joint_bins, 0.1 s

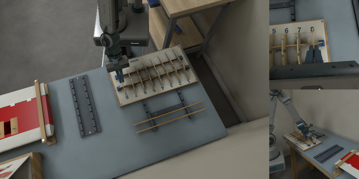R joints -25 12 -21 143 -63 -13 -128, 472 69 69, 51 18 -84, 33 -95 0, 2. Torso joints 487. Base. Camera 838 153 853, -37 -2 -93, -2 100 -1

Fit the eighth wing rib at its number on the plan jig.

128 129 127 128 130 127 126 1 128 128 128 128
